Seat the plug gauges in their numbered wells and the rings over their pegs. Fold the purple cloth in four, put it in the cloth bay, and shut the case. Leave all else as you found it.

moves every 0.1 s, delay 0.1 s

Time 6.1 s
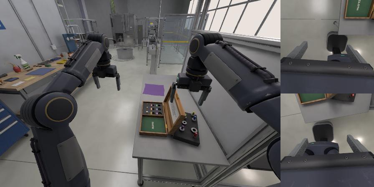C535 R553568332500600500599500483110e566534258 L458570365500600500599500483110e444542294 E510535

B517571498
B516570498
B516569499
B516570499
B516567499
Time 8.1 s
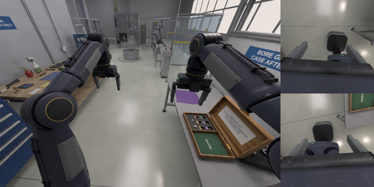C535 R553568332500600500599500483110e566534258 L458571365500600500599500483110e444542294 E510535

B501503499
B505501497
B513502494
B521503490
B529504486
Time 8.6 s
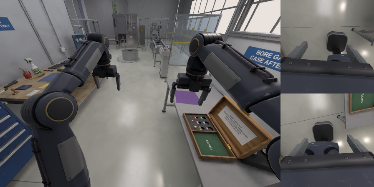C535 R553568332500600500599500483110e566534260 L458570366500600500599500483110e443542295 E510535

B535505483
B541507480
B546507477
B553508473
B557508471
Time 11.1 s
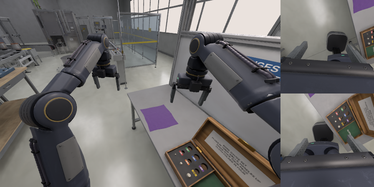C535 R553568331500600500599500483110e566534258 L458570365500600500599500483110e443541294 E510535

hold
hold
E495501
R500499498 L500499498 E476506
E446515
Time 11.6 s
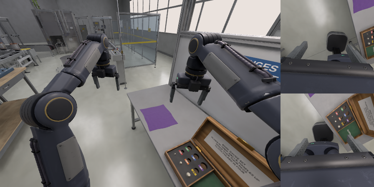C535 R550568333500600500599500486110e565534260 L454570364500600500599500486110e441541293 E508535

E413524
E384531
E366536
E360538
E369536
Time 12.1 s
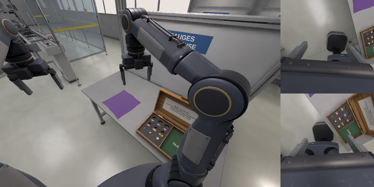C545 R480564344500600500590500544110e534530292 L383566314500600500589500545110e414538249 E473545

E390530
E421521
hold
hold
hold
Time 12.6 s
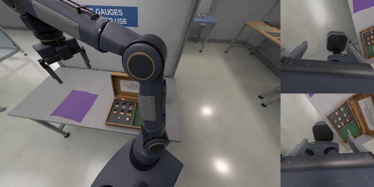C551 R435562327500600500564500577110e505528302 L358564261500600500564500577110e413535213 E449551

hold
hold
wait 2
R505502507 L505504494
R509505517500501500500 L509510487500500500460
R514510527 L514515479500500500460
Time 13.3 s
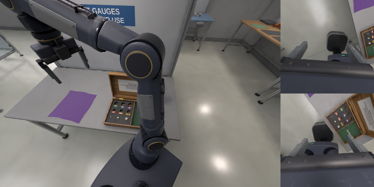C551 R435562329500600500564500577110e505528302 L359566259500600500563500578110e414535211 E449551

R519515536500502500460 L518521472500500500460
R521518540500502500460 L521524468
R523520542500502500460 L522525465
R524522542501502500500 L523524464500500500460
R524522541501502501460 L523523464500500500460
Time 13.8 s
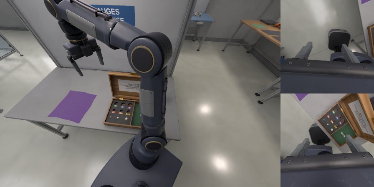C551 R446572350500600499566500575096e509528307 L369578242500600500563500578076e426530193 E449551

R523521538501502501460 L523522464500500500468
R524523540501502500462 L523523462
R525523539500502500500 L522522462
R526524538500502500500 L522522462
R525523537501502500500 L523521463
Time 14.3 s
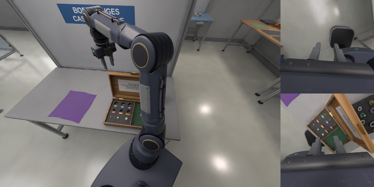C551 R459585372500600499569501572036e510530312 L381591222500600500563500578036e442530176 E449551

R526524537501502500500 L523522463
R527525536501502500500 L520522466
R526525534501502500500 L517521471
R527526534500502500500 L512519480
R528528534500502500500 L507515488
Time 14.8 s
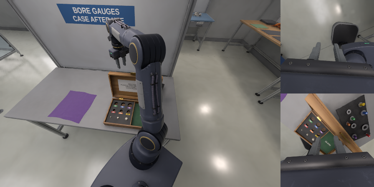C551 R474601394500600499572500570036e506536323 L392605204500600500563500577036e459535165 E449551

R528529532501502500500 L503507495
R528530531501502500500 L502502498500501500500
R528530530501502501500
R528532528501502500500 L501499499500500500500
R528534526501502500500e496520523
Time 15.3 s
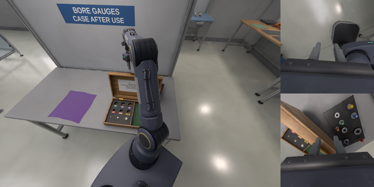C551 R489618411500600500574500567036e505544336 L392607202500600500564500577036e460535164 E449551

R527536524500502500500e497521523
R525538520501502500500
R524541517501502500500
R518542512
R513540508500502500500
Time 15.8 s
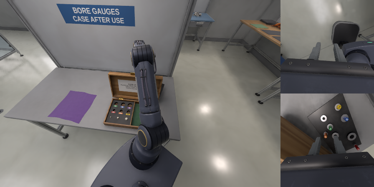C551 R502641422500600500577500564036e505557348 L392607202500600500564500577036e460535164 E449551

R507530504
R503520501
R501509499501500500500
L500500499
hold
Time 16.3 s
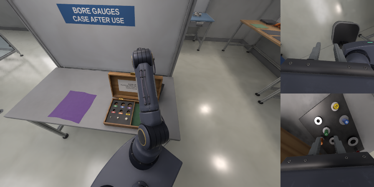C551 R504651423500600500578500563036e505561351 L392607202500600500564500577036e460535164 E449551

hold
R501499499
hold
L501499498
R501498498 L501499497
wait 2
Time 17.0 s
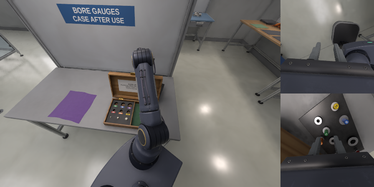C551 R504651423500600500578500563036e505561351 L392607202500600500564500577036e460535164 E449551

R501499499
hold
R501503498
R501510497
R501518496
R501525495
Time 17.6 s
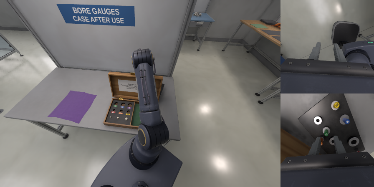C551 R505656422500600500578500563036e505562352 L392607202500600500564500577036e460535164 E449551

R500527495
R500525497
R501522498
R501518499
R500511499
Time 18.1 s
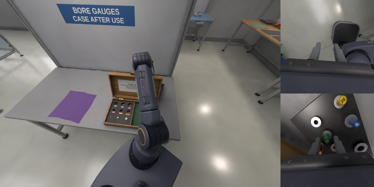C551 R505669421500600500578500563036e504568355 L392607202500600500564500577036e460535164 E449551

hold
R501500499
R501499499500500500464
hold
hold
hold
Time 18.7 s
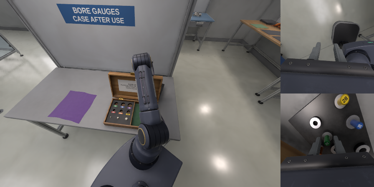C551 R505670421500600500577500563021e504568356 L392607202500600500564500577036e460535164 E449551

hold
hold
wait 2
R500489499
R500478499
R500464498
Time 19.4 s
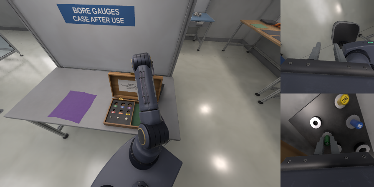C551 R505668421500600500578500563016e505566354 L392607202500600500564500577036e460535164 E449551

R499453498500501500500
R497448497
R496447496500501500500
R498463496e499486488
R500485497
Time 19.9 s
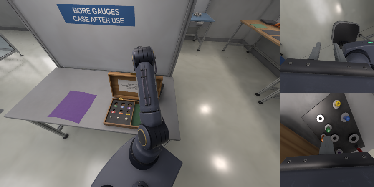C551 R503642420500600501578500562000e506555346 L392607202500600500564500577036e460535164 E449551

hold
hold
R501507500500500500536
R501516501
R502522501
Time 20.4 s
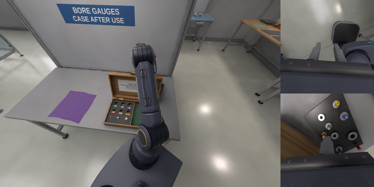C551 R503643420500600500578500562000e505556348 L392607202500600500564500577036e460535164 E449551

R502525501500499500500
R503526501
R502525501
R502524501
R501524501
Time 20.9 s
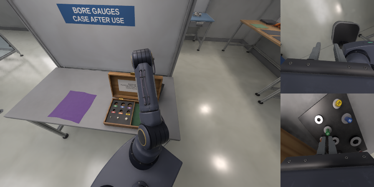C551 R504656421500600500578500563013e505561351 L392607202500600500564500577036e460535164 E449551

R501523500
R501521499
R501518499501499500500
R500515499
R500508499
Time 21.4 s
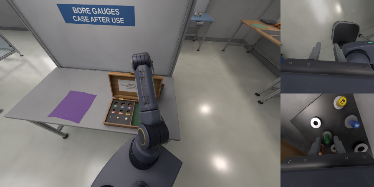C551 R505669422500600500577500563036e504569356 L392607202500600500564500577036e460535164 E449551

hold
hold
R501498499500500500464
hold
hold
hold
